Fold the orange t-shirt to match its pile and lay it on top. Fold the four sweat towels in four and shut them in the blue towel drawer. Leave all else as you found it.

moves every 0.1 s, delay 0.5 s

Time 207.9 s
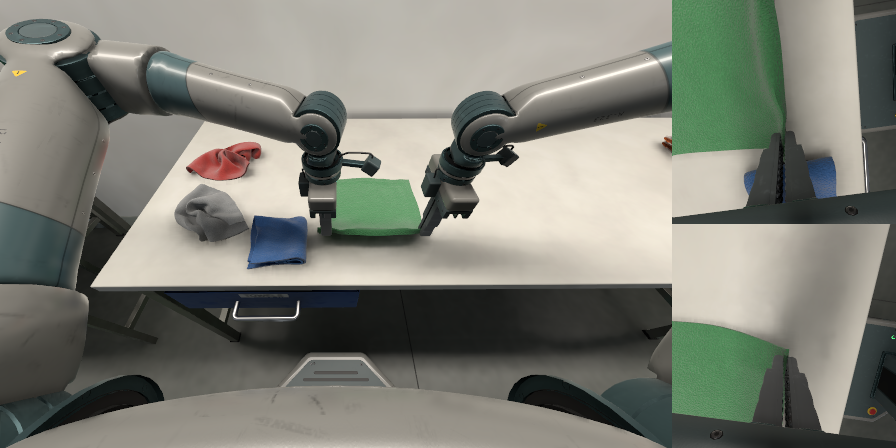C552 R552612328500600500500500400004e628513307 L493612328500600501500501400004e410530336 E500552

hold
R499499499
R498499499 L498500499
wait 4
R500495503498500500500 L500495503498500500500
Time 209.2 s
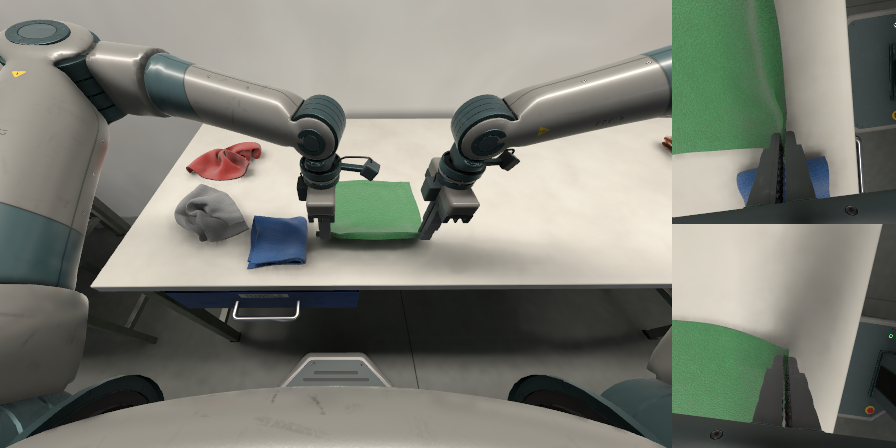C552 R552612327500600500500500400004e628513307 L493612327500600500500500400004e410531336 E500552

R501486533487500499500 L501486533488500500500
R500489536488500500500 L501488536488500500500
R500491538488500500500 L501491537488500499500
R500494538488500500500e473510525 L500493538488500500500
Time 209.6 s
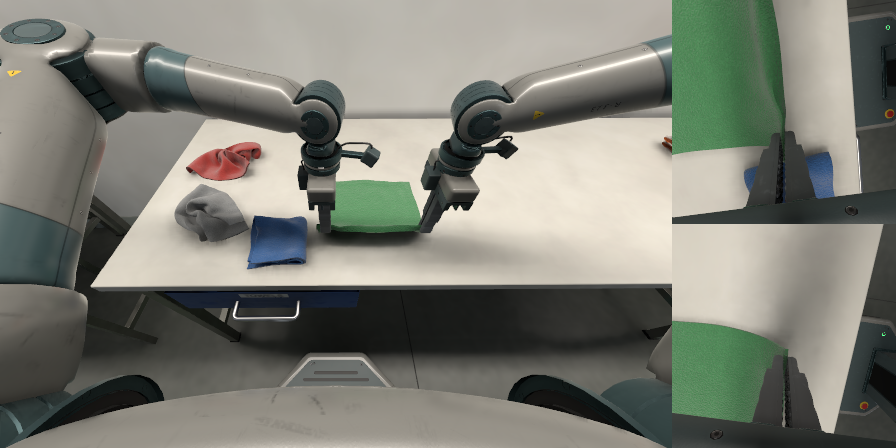C552 R552608332500600493500493400004e627513309 L493608332500600493500493400004e409531335 E500552

R501497538488500500500e469511527 L500497538488500500500
R501500538488500500500 L500501538488500500500
R501505538488500500500 L501506537488500500500
R501510537488500499500 L501511537488500500500
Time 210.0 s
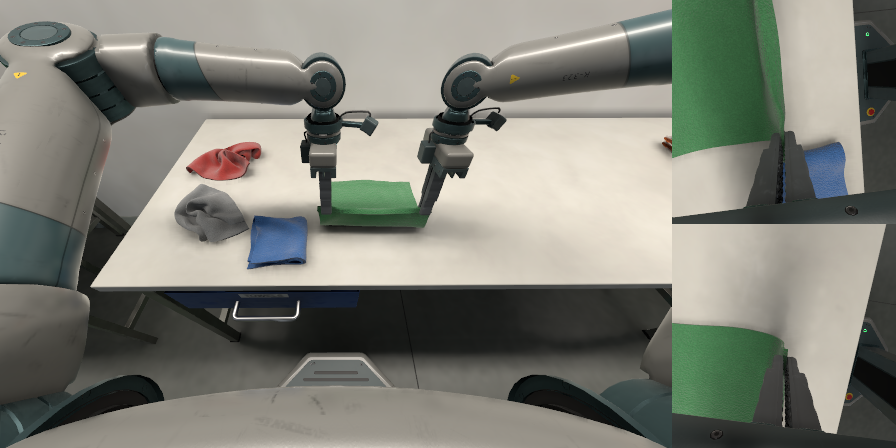C552 R552604342500598479500479402004e622515314 L494604342500598480500480402004e412532336 E500552

R501514535489500499500 L500514535489500500500
R500516534490500499500 L500517534490500500500
R500519531492499500500 L500520531492500500500e541521505
R500522529493499500500 L500523529493500500500
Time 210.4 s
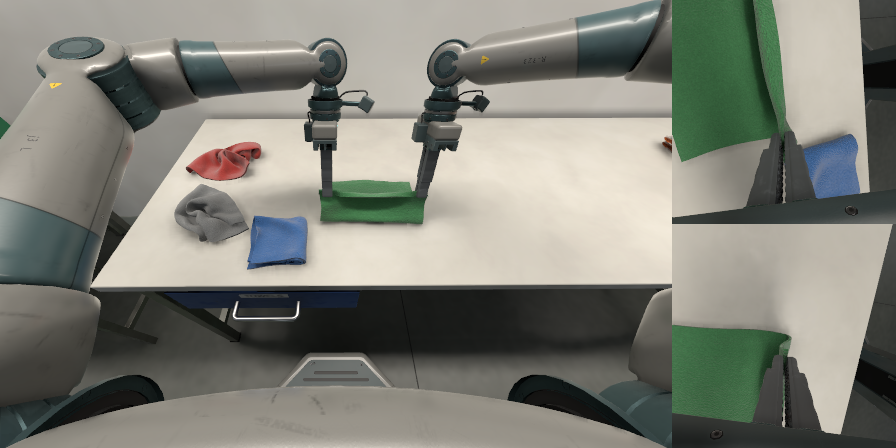C552 R553603354500594466500466406004e613519322 L494603354500594466500466406004e419537339 E500552

R500525526494499500500 L499525527495500501500
R500526523495500499500 L499525523496500501500
R499524518496500499500 L499523518497500501500
R499519513497500499500 L499520513497500500500
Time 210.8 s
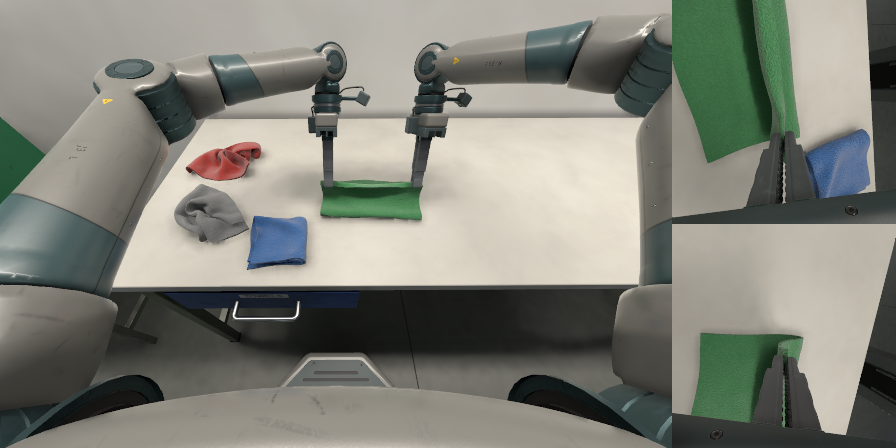C552 R553607366500589455500455411004e601527330 L494607366500589455500455411004e430545341 E500552

R499512507 L498513507
R500506503
hold
hold
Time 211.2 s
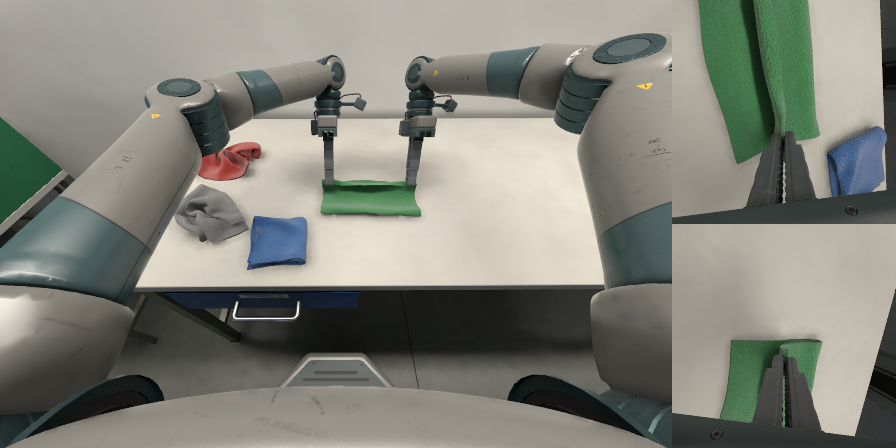C552 R553615374500586449500449414004e591537336 L494615374500586449500449414004e442551342 E500552

hold
R499499499500500500514 L499499498500500500514
hold
hold
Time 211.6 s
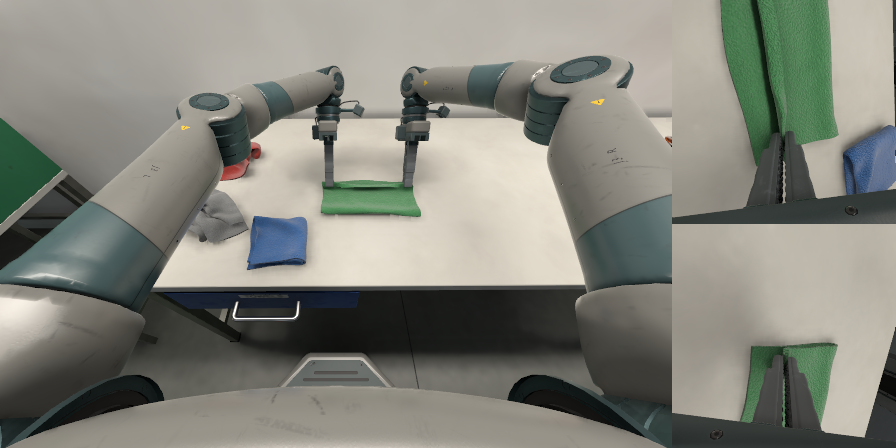C552 R553620377500585447500447415004e588541337 L494620377500585447500447415004e447554341 E500552

hold
hold
hold
hold
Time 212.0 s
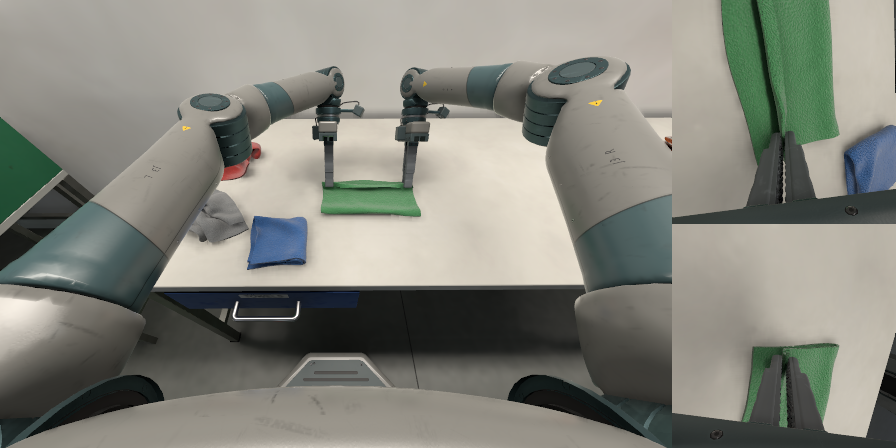C552 R553620377500585447500447415018e588541337 L494620377500585447500447415018e447554341 E500552

R500499501502500500500 L499499500502500500500
R500499503504500500500 L499499502504500500500
R500499506506500500500 L499499505506500500500
R499499507508500500500 L500499507508500500500
R499499509510500500500 L500500510510500500500
R499499511511500500500 L499500511511500500500
R500499512512500500500 L499500512512500500500
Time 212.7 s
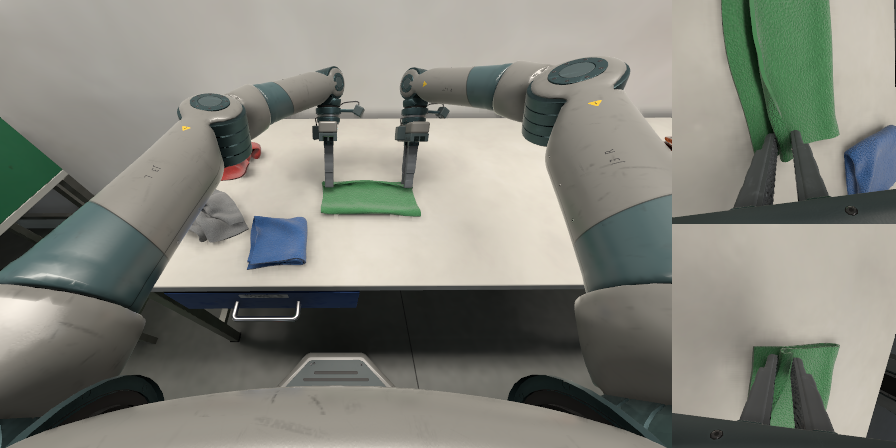C552 R553620378500586448500448414018e588540337 L494620378500586448500448414018e447554341 E500552

R500500513512500500500e506490496 L499500512512500500500
R499500513512500500500 L499500513512500500500e490489499
R499500513512500500500 L499500513512500500500e490491499
R499499513513500500500 L500500513512500500500e491490499
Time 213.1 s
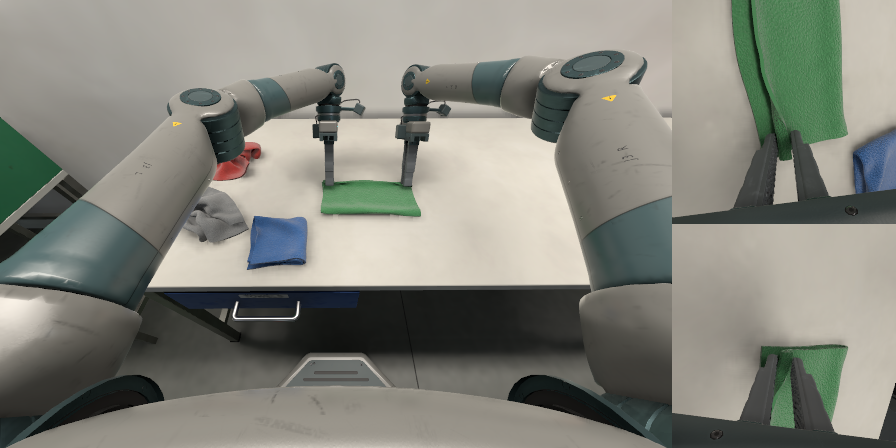C552 R553620381500590456500456410018e591538336 L494620381500590457500457410018e443551342 E500552

R500500512513500500500 L500500513513500499500
R500500512513500500500 L500499512513500499500
R499500512512500500500 L499499512512500499500
R499498512511500500500 L499498511511500500500
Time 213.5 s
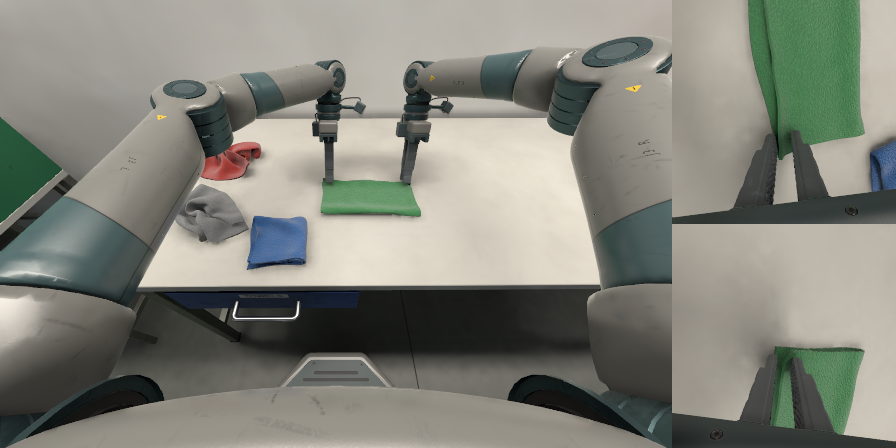C552 R553620385501595468500468405018e594534334 L494620385499595468500468405018e439548342 E500552

R499495511509500500500 L499495511509500500500
R499488510506500501500 L500488510
R499480508 L500480508
R499476507 L499476507
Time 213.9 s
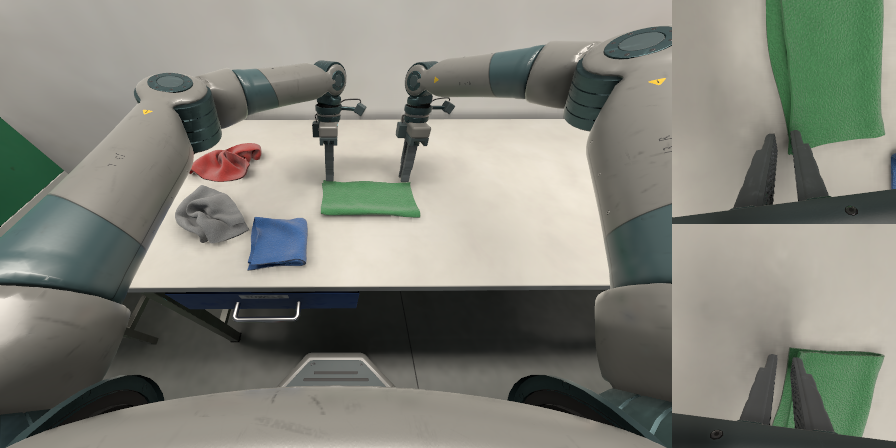C552 R553622390501598483500483402018e598531333 L494621390500599483500483401018e434546341 E500552

R500476505501500500500 L499477505501500500500
R499483503 L499484502
hold
hold
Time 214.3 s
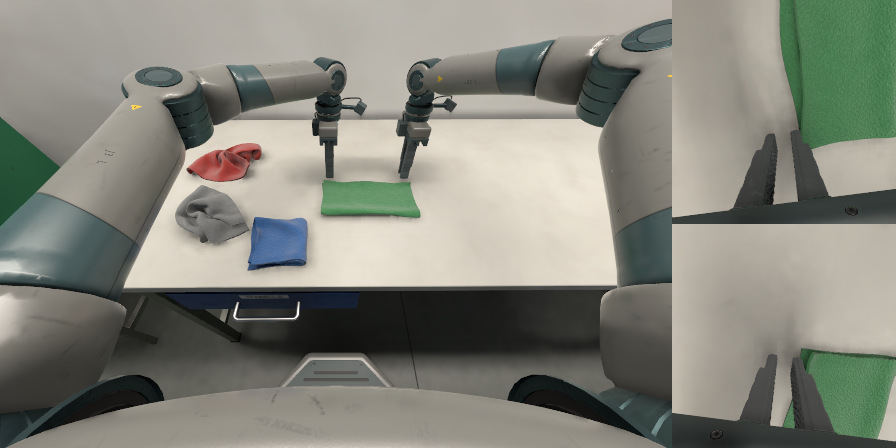C552 R553619393500599489500489401018e599529332 L494619393500599489500489401018e433544341 E500552

hold
hold
R500496497501497500500 L493494498501497500500
R500494496501494500500 L487488498501494500500
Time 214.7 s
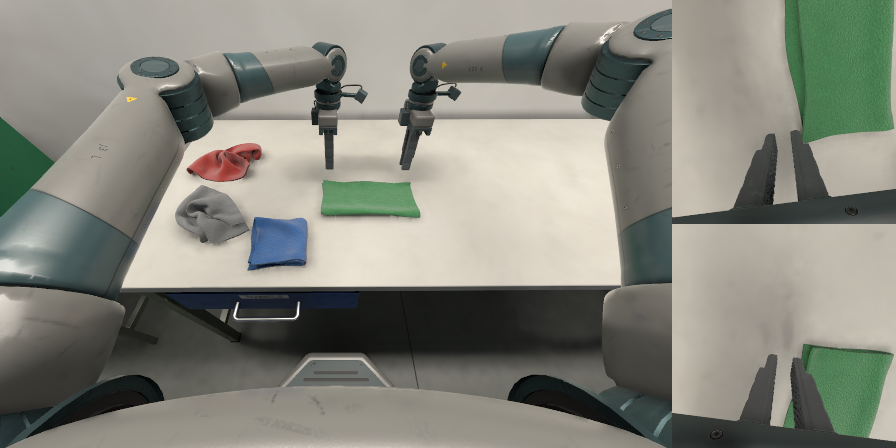C552 R553613394500599490501490401018e599527331 L494613394500599490500490401018e434541341 E500552

R500491494502489500500 L477481497502490500500
R499489493502485501500 L470477496503487500500
R499488491503481501500 L463473495503484500500
R500487490503479501500 L458471495504481501500
R500487489504478501500 L456470494504480501500
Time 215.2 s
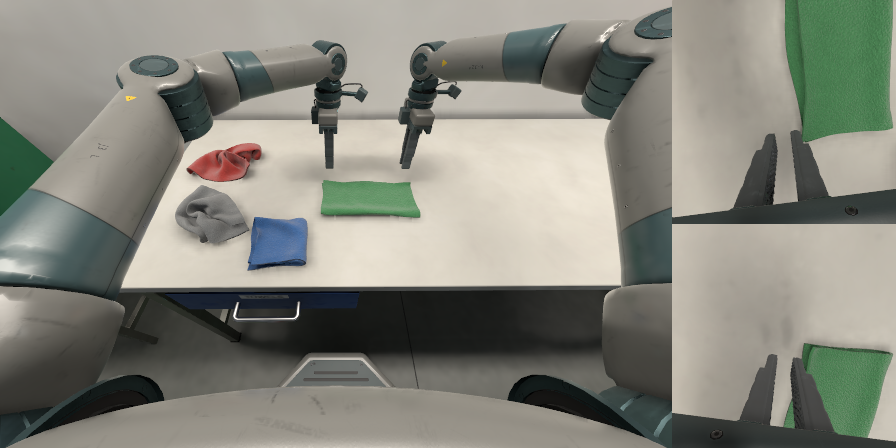C552 R553613394500599490502490401018e599526331 L494613394500599490501490401018e432540341 E500552

R500488489504477501500 L455471494503480501500
R501489489504477501500 L455473494503480501500e463484485
R500492488504477501500 L455476495503480501503e465485484
R501494488503477501500 L455479495503479501500e466487484
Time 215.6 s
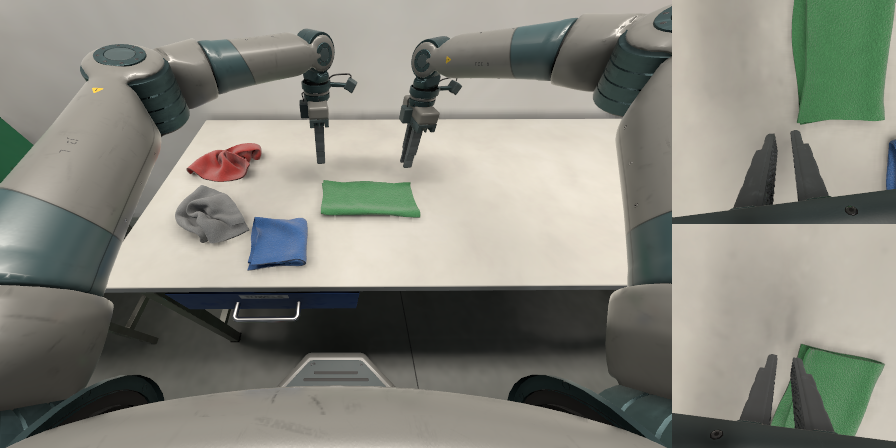C552 R553610392501600492518492402018e602524329 L485606394501600493515493401018e420535339 E500552

R500495488503477502505 L455481495502479501503e467489484
R500497487502477502500 L455484494501479500500
R500499487502477503503 L455486494500480500505
R500500486502477503500 L456487494500480500500
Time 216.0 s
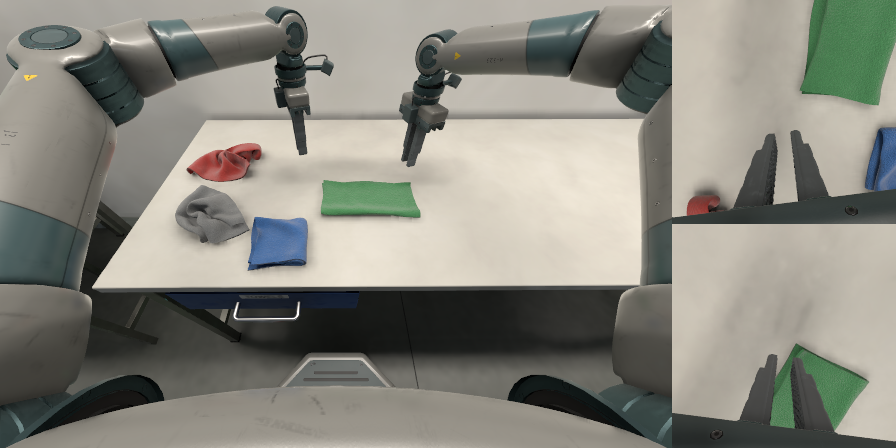C552 R553606389501600497541497409018e607522326 L471597392501600498536497407018e407529334 E500552

R500500486502477503503e513504493 L456487494500480500504
R500500485501477503500e513504493 L456487494500479500500
R501500485501477503503e513504493 L456488494500479500504
R501501485501477503500 L456489495500479500500
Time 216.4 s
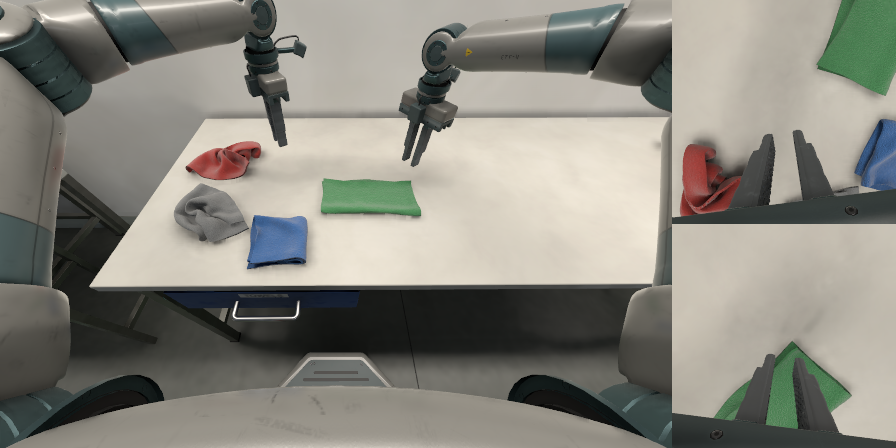C552 R554604386499600500563501422026e612522323 L457590391500600500556500417029e396525329 E500552

R501502485501477503503 L456490495500479501504
R501503484502477503500 L456491495500479501500e480498486
R501503484502477503503 L456492494500479500504e481496486
R502504483502477503500 L457493494500479500500
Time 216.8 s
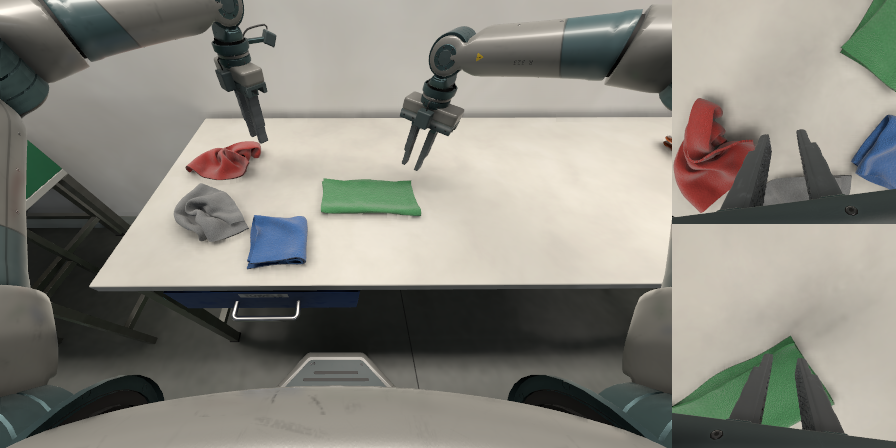C552 R554604381495600502582505443032e617522321 L442586389501600501575500434037e387523323 E500552

R502505483501477503503 L458493495500480500503
R502507483501478503500 L460494495500481500500
R501507485501480503500 L463496496500482500500
R501507487501483503500 L469498496500485500500
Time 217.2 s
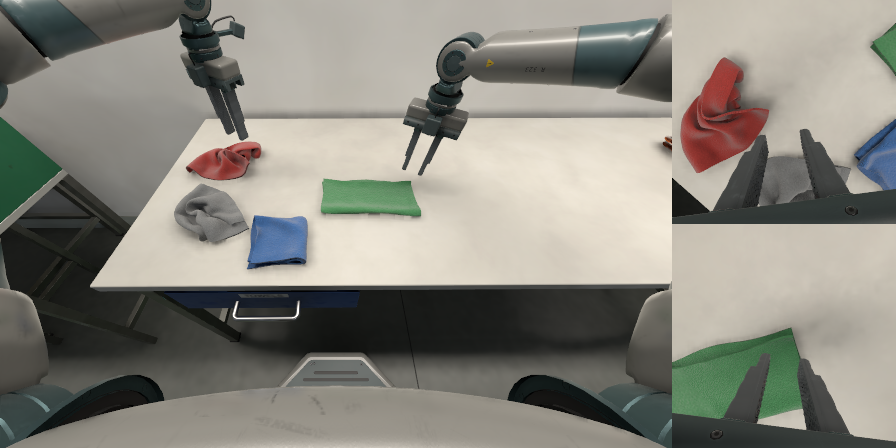C552 R554605377492600502592508462038e622525318 L430584388500600501587500450045e379523318 E500552

R501505490501487502500 L475498497500488500500
R501503493 L484498497
R501501496500496501500 L492498498500496500503
hold
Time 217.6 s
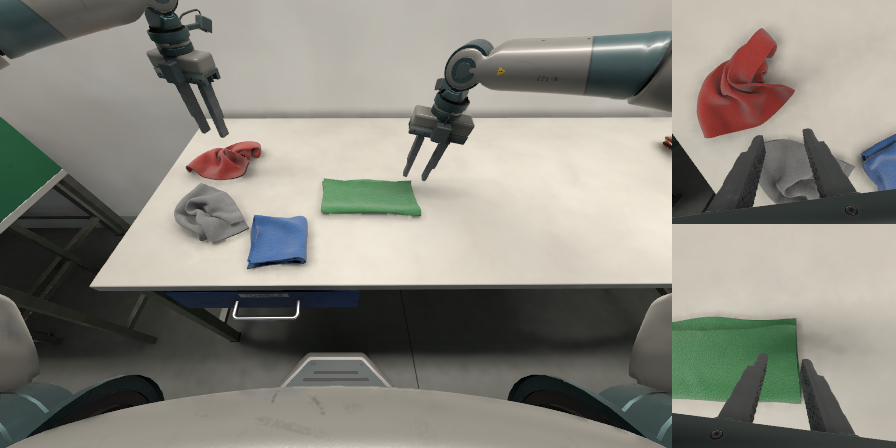C552 R555607373489599501598511486041e626528315 L417582387500600501595500470048e373522313 E500552

L500499499
hold
hold
hold
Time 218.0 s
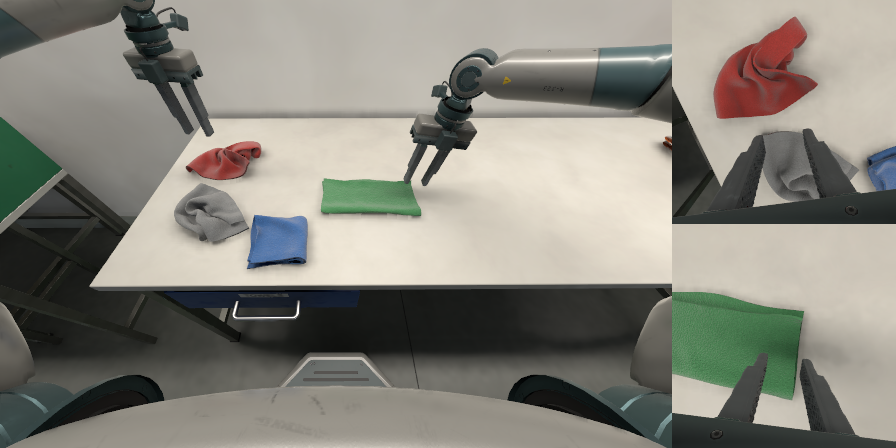C552 R555609370486599500599514499041e628530314 L409581387500600501598500482049e370523310 E500552

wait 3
L501499499
hold
hold
R500503499
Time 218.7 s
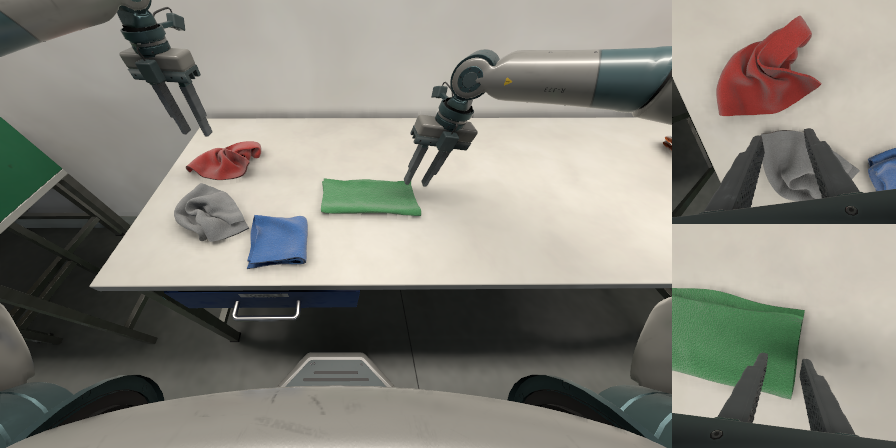C552 R555609370486599500599514500041e628530314 L409581387500600501599500483051e370523310 E500552

R500507500
R499513500e496505505
R498517501e495506506
R498521500
R499523500
R500524499
R500522499
R500519499
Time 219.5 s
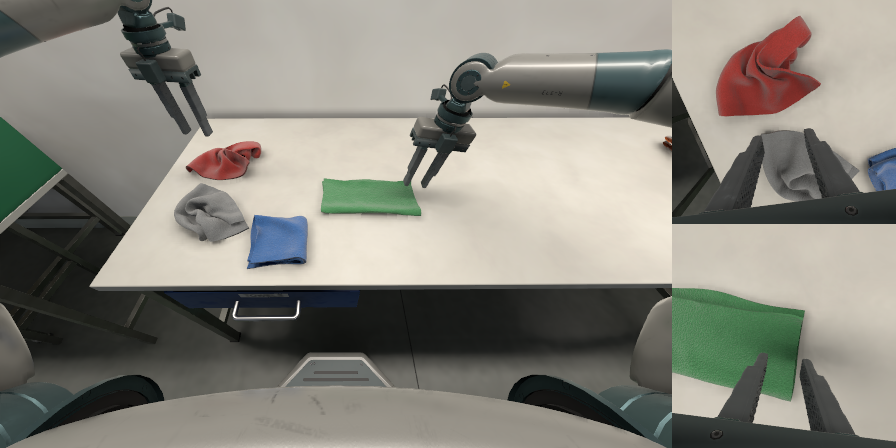C552 R555611370486599500599514500041e628531315 L409581387500600501599500483051e370523310 E500552

R500515499
hold
R500504499
hold
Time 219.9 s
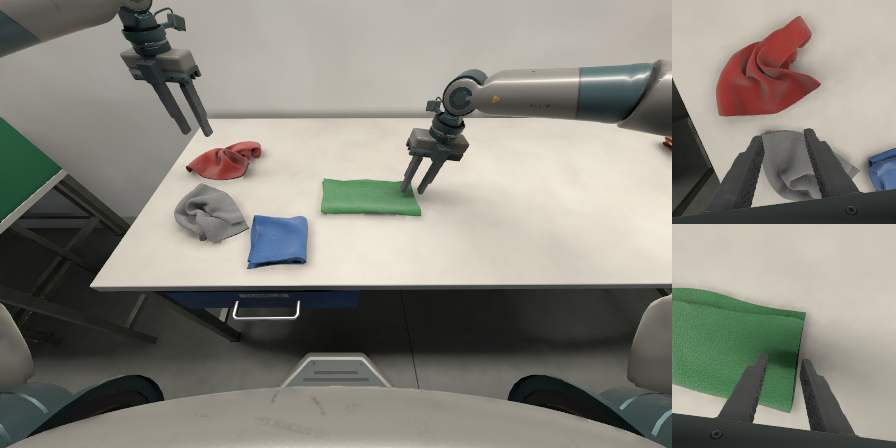C552 R555619370486599500599514500041e628534316 L409582387500600501599500483051e370523310 E500552

hold
R499504499500500501496
R498503499500500501491
R496503499500500502500
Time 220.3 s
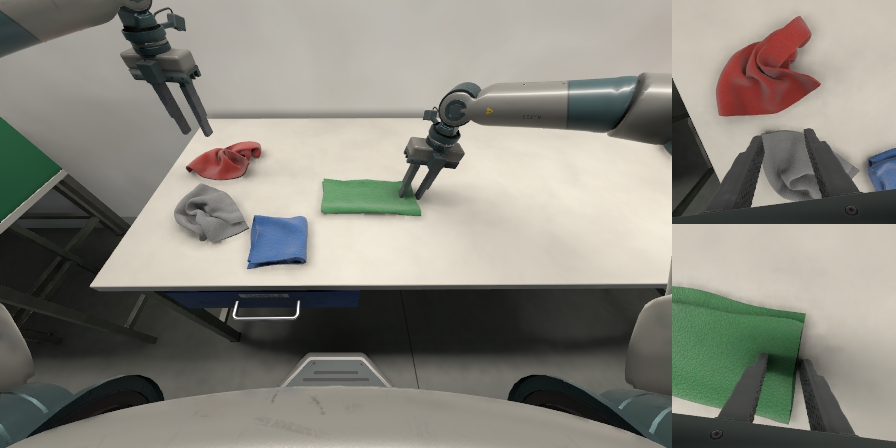C552 R554623370486599500599514500041e627536317 L409581387500600501599500483051e370523311 E500552

R495503499500500502492
R494503499500500503500
R495503499500500503496
R495503499500500503500
